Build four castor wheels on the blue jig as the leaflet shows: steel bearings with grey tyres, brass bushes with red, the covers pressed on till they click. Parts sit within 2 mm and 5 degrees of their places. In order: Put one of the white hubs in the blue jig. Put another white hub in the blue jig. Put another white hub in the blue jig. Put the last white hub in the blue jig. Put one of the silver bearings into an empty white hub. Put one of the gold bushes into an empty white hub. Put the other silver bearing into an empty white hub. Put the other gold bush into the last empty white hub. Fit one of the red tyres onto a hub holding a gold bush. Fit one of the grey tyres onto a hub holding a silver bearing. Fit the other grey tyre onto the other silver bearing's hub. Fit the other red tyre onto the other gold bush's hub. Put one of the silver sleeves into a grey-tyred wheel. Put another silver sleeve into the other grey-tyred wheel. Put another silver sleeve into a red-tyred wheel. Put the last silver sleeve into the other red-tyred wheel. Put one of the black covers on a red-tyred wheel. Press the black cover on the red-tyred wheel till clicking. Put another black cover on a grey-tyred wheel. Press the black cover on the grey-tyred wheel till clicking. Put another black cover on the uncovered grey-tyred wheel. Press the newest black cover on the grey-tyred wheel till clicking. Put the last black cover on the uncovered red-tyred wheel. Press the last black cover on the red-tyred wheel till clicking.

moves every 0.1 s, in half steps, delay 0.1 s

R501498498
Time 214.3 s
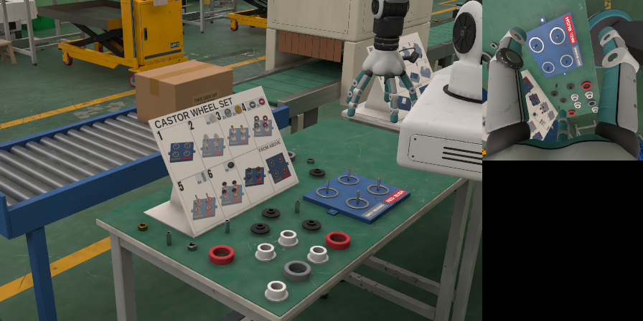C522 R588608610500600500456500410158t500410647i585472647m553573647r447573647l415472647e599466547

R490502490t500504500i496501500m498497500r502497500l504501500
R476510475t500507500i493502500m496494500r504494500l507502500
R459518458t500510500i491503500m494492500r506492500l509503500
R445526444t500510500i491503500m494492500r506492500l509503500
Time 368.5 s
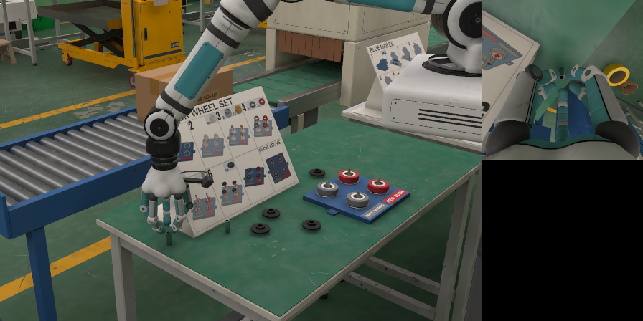C522 R458662551500600500410500456026t500479647i520494647m512517646r488517647l480494647e525521549

R504522501
R504516501
hold
R502500501
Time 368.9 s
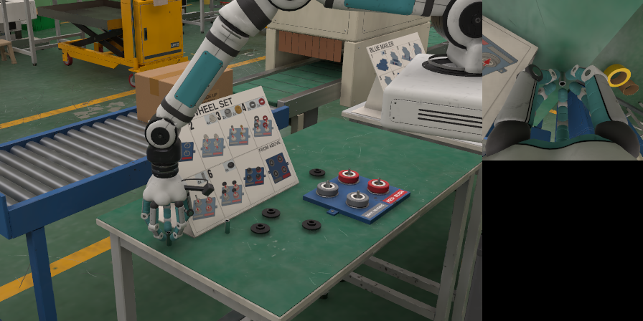C522 R458667551500600500410500456026t500479647i520494647m512517646r488517647l480494647e524525549

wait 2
Rt500502500i498500500m500499500r501498500l502501500
Rt500505500i495501500m498496500r503496500l505502500
Rr503496500
Rt500505500i495502500m497496500r503495500l505502500
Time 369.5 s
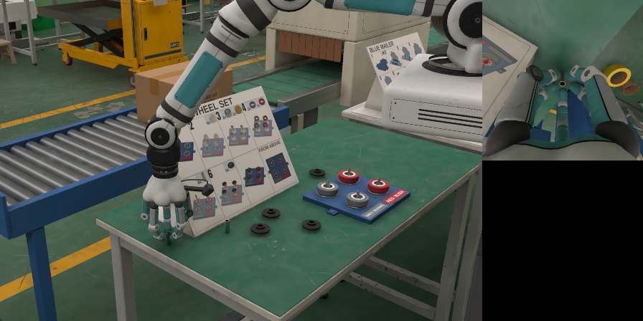C522 R458667551500600500410500456023t500481647i519494647m512516646r489516647l482494647e524525549

Rt500505500i495502500m497496500r503495500l506501500
Rt500505500i495502500m497496500r503495500l505501500
Rt500505500i495502500m497496500r504495500l506502500
Rt500502500i494502500r504495500l506502500
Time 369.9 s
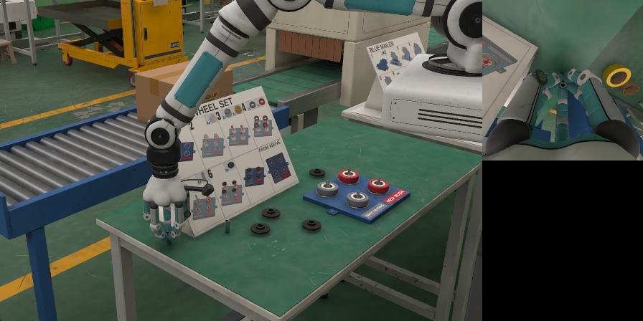C522 R458667551500600500410500456011t500487647i513496647m508511647r492511647l488496647e524525549

Rt500503498i495501497m497497497r503496497l505502497
Rt500506496i491503494m494493495r506492494l509503494
Rt500509494i487504490m492489491r508489490l513504490
Ri487504491
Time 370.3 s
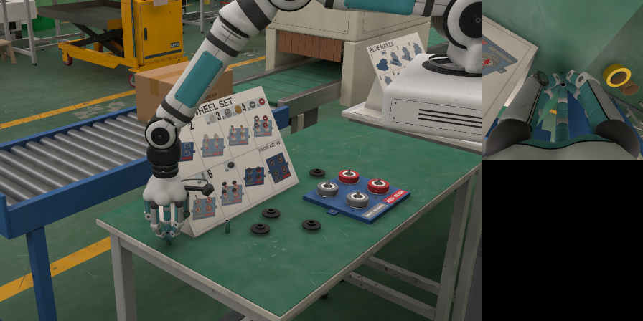C522 R458667551500600500410500456008t500488647i512496648m508510647r493509648l489497648e524525549

R503494500r508490492
R504474501m493491494r508491493l512504493
R507450501i487503493
R523430501
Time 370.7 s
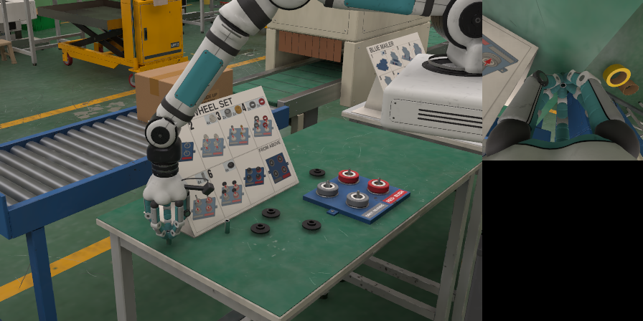C522 R458665551500600500410500456007t500489646i512497646m508509646r493508646l490497646e524523549

R544424500
R570438503
R591464505
R602484509
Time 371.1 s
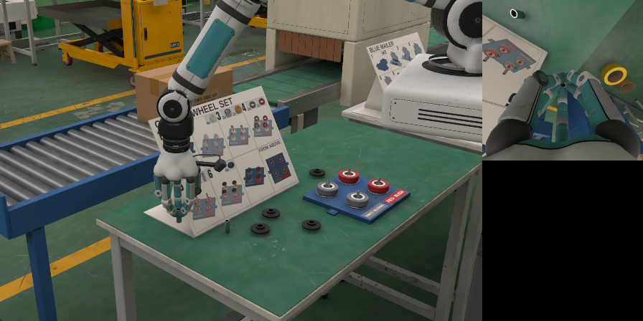C522 R467650551499600500410499456007t500489646i512497647m508510646r493509646l490497647e529506549

R602494511
R602498514
R604498518
R603498523
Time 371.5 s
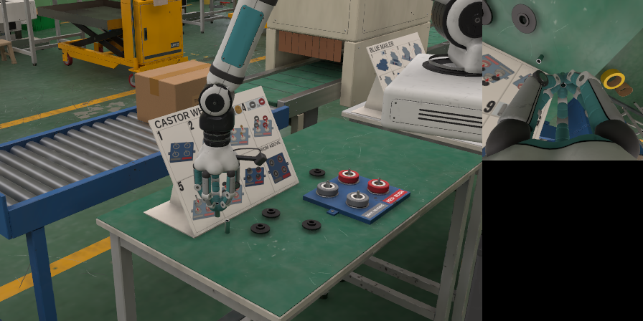C522 R490648553499600500410499456007t500489646i512497647m508510646r493509646l490497647e535494551

R602498524
R601498529
R598498532
R597498536
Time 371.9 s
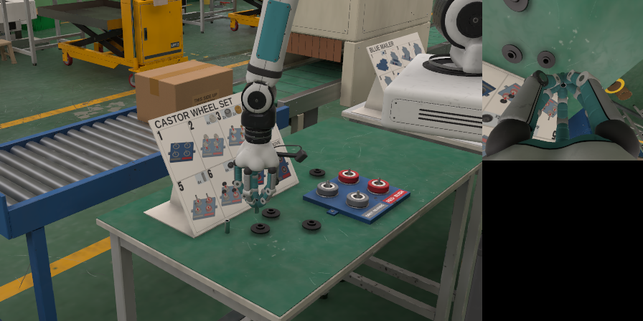C522 R512648559499600500410499456007t500489646i512497647m508510646r493509646l490497647e540487556

R596498540
R595500545
R594500546i486503492m493490493r509492494l512503493
R593500548
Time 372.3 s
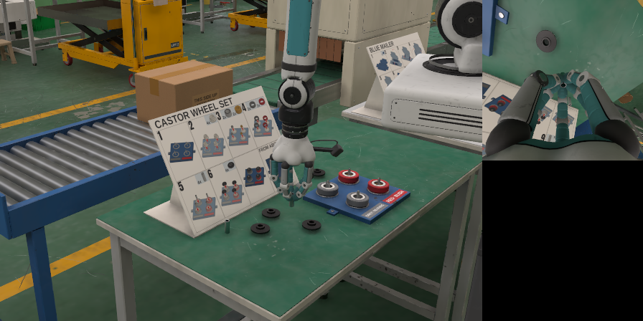C522 R533648567500600500410500456007t500489646i512497647m508510646r493509646l490497647e545484565

R592498552
R587498558
R583498560
R583500563
